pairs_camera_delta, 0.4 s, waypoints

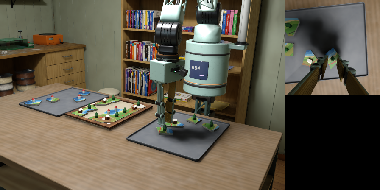R 93 95 1161, -2 96 29, -72 19 -66, 32. Camera 1298, 2 -96 -29

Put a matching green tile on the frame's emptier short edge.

position x=-1 y=+24 z=+7
